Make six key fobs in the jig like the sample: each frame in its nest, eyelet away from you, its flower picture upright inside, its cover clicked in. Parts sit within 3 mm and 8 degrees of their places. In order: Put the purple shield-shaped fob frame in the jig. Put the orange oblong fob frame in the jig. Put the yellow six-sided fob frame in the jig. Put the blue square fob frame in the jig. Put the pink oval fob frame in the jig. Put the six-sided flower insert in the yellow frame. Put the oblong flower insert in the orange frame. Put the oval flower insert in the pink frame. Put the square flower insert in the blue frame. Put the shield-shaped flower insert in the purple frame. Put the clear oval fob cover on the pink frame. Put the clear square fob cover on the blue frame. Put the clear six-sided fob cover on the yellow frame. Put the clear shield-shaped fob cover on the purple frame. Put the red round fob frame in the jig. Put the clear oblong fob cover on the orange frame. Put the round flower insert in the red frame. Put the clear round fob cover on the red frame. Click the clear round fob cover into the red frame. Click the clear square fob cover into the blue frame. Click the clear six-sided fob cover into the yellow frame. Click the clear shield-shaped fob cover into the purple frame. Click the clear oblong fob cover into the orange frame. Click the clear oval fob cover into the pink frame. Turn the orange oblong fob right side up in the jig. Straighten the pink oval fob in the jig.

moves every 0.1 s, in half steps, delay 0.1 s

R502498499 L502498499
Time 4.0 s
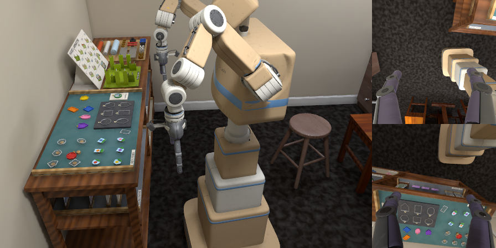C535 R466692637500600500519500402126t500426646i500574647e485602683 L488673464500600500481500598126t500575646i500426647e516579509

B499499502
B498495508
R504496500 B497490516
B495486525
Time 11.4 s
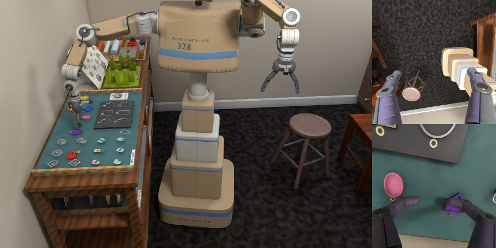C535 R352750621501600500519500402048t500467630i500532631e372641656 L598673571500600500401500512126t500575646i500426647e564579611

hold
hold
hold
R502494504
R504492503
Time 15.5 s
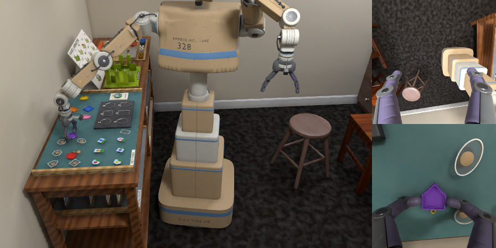C535 R345757598500600500490500401042t500470630i500529631e392664631 L598673571500600500401500512126t500575646i500426647e564579611

Rt500503499i500498499
Rt500504499i500495498
Rt500503498i500493497
hold
R505492504i500494498
R507480510498500501500
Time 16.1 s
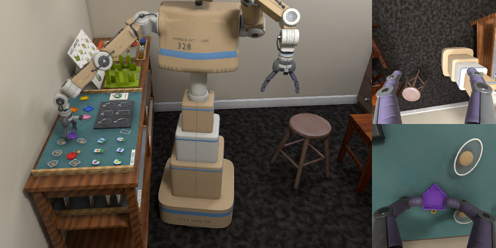C535 R345757598500600500490500401038t500473630i500528630e393664631 L598673571500600500401500512126t500575646i500426647e564579611

R514472518
R525472530502500499500e464452517
R533478537e440448550
R532478535502496499500e439458569
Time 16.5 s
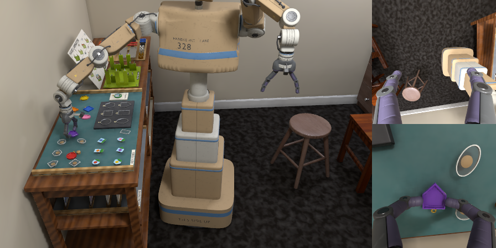C535 R347753601500600499489499401037t500473630i500527630e388657632 L598673571500600500401500512126t500575646i500426647e564579611

R530478534e456474566
R539482543500496500500e462484573
R556482563500496500500e461480593
R568480581500494500500
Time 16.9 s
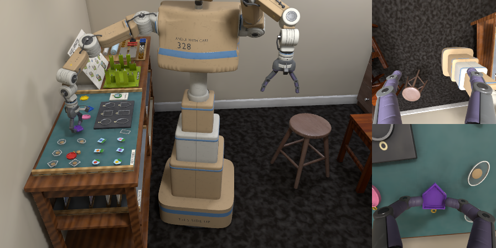C535 R353750608499600500492500400037t500473630i500527630e376650648 L598673571500600500401500512126t500575646i500426647e564579610

R579482596499494498500
R587488603501494497500
R591492608501492497500
R591494608500492496500
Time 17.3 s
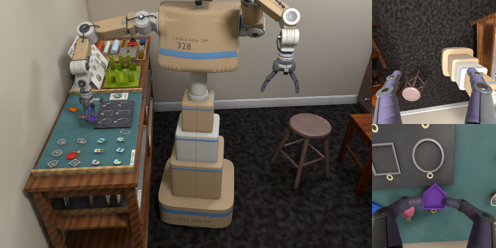C535 R368747627498600499496499400037t500473630i500527630e370642670 L598673571500600500401500512126t500575646i500426647e564579610

R589496607500494496500
R590498609501494497500
R587500603501492497500
R580502595501494497500
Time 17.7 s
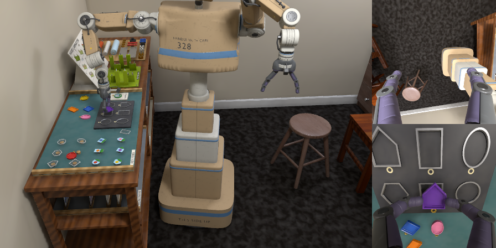C535 R386746650498600499501499400037t500473630i500527630e370633681 L598673571500600500401500512126t500575646i500426647e564579610

R568504581501496497500
R554508567499496498500
R536512546500496500500
R522516529
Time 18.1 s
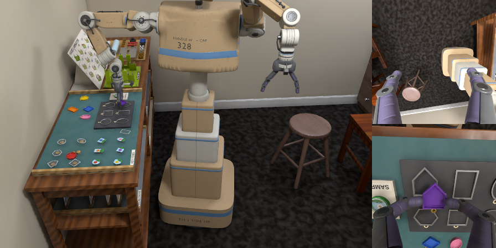C535 R401748667499600499505499400037t500473630i500527630e370632684 L598673571500600500401500512126t500575646i500426647e564579610

R512512514
R506502506
hold
hold
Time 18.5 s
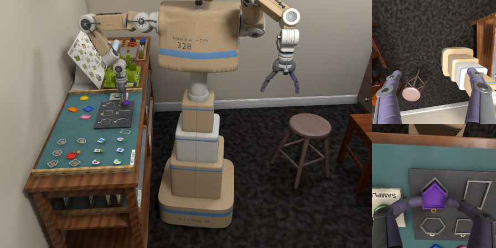C535 R403750671499600500506500400037t500473630i500527630e370634683 L598673571500600500401500512126t500575646i500426647e564579610

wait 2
R500500500
R502502499
R502500499
hold
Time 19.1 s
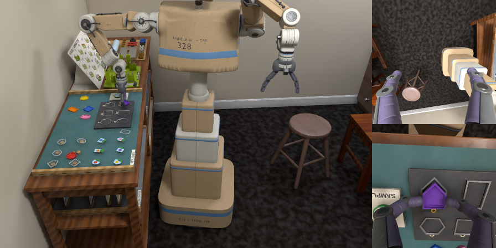C535 R403751671499600500506500400037t500473630i500527630e370635683 L598673571500600500401500512126t500575646i500426647e564579610

hold
hold
R502504504499500498500
R503512505
R503510505
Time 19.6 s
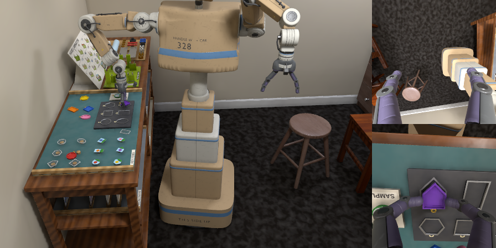C535 R403751671500600500506500400037t500473630i500527630e370635683 L598673571500600500401500512126t500575646i500426647e564579610

R504504503
hold
hold
R501500502i500496499
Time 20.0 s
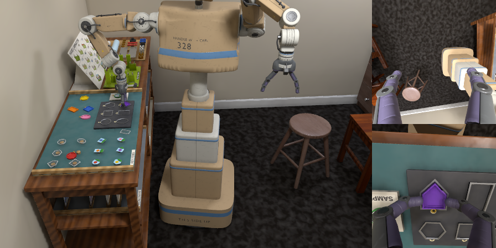C535 R404753671500600499506499400037t500473630i500527630e370637682 L598673571500600500401500512126t500575646i500426647e564579610

Rt500501500i500499500
R501498502t500499500i500501500
Rt500497500i500503500
hold
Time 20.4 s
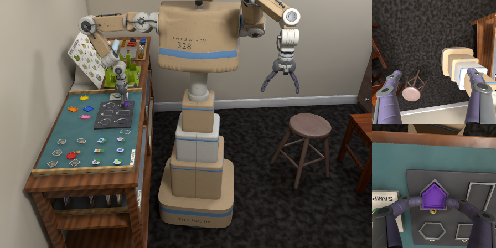C535 R404753671500600499506499400038t500472630i500527630e370637682 L598673571500600500401500512126t500575646i500426647e564579610

hold
hold
Ri500501501
R501494502
R496482502
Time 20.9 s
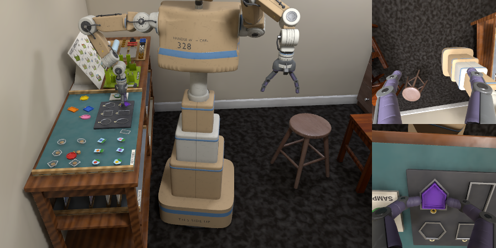C535 R403753671500600499506499400043t500470630i500529630e370637682 L598673571500600500401500512126t500575646i500426647e564579610

R485470501500504500500
R457466496500510500500
R426470492500518500500e506450528
R400480490500524500500e508460528
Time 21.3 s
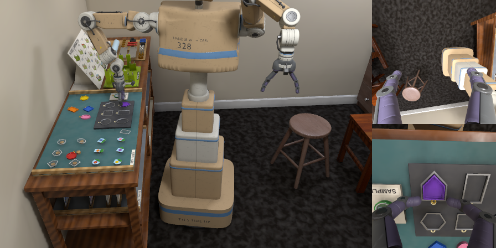C535 R399748670500600499502499400044t500469630i500530631e370630685 L598673571500600500401500512126t500575646i500426647e564579610

R379486490500528500500e507470521
R374492488500528500500e503488510
R373496486501530502500
R373500486501530502500
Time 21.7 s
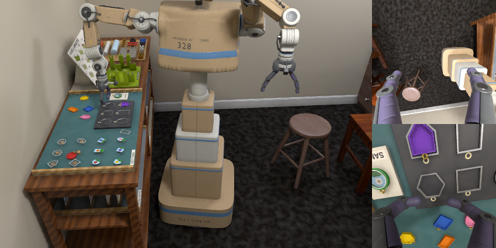C535 R374746668501600499483500401044t500469630i500530631e372624690 L598673571500600500401500512126t500575646i500426647e564579610

R370502486500530500500
R377504486498528501500
R390506489499526503500
R402510491501522502500
